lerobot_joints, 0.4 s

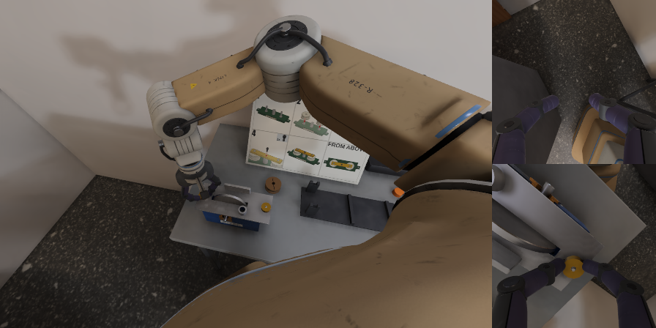R joints 95 -4 -110 80 -71 8 88, 375 -51 935, -1 0 -100, 6 100 0, 19, tips 0 -18 144, 0 17 145. L joints 119 70 -119 130 -80 -15 -98, 350 432 1021, 32 14 -94, 41 -91 0, 36, tips 0 27 146, 0 -26 146. Torso joints 577. Base. Head -29 53. Camera 81 -33 1439, 53 -29 -80, -48 -88 0
{"right_j1.pos": 94.6, "right_j2.pos": -3.7, "right_j3.pos": -109.9, "right_j4.pos": 80.1, "right_j5.pos": -70.7, "right_j6.pos": 7.8, "right_j7.pos": 87.9, "right_grip.pos": 15, "right_thumb_x.pos": 0.0, "right_thumb_y.pos": -18.3, "right_thumb_z.pos": 144.5, "right_index_x.pos": 0.0, "right_index_y.pos": 17.1, "right_index_z.pos": 145.4, "left_j1.pos": 119.0, "left_j2.pos": 70.3, "left_j3.pos": -119.2, "left_j4.pos": 130.3, "left_j5.pos": -79.5, "left_j6.pos": -14.5, "left_j7.pos": -97.9, "left_grip.pos": 29, "left_thumb_x.pos": 0.0, "left_thumb_y.pos": 26.8, "left_thumb_z.pos": 146.0, "left_index_x.pos": 0.0, "left_index_y.pos": -26.3, "left_index_z.pos": 146.4, "t1.pos": 577.1, "forward.pos": 0.0, "left.pos": 0.0, "turn_left.pos": 0.0, "pan.pos": -28.6, "tilt.pos": 52.7}

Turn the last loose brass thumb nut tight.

{"right_j1.pos": 94.0, "right_j2.pos": -3.8, "right_j3.pos": -109.3, "right_j4.pos": 78.7, "right_j5.pos": -71.4, "right_j6.pos": 7.1, "right_j7.pos": 111.6, "right_grip.pos": 3, "right_thumb_x.pos": 0.0, "right_thumb_y.pos": 7.4, "right_thumb_z.pos": 131.1, "right_index_x.pos": 0.0, "right_index_y.pos": -21.9, "right_index_z.pos": 121.1, "left_j1.pos": 118.8, "left_j2.pos": 70.1, "left_j3.pos": -119.4, "left_j4.pos": 130.2, "left_j5.pos": -79.3, "left_j6.pos": -14.7, "left_j7.pos": -97.8, "left_grip.pos": 29, "left_thumb_x.pos": 0.0, "left_thumb_y.pos": 26.8, "left_thumb_z.pos": 146.0, "left_index_x.pos": 0.0, "left_index_y.pos": -26.4, "left_index_z.pos": 146.3, "t1.pos": 578.3, "forward.pos": 0.0, "left.pos": 0.0, "turn_left.pos": 0.0, "pan.pos": -28.6, "tilt.pos": 52.7}
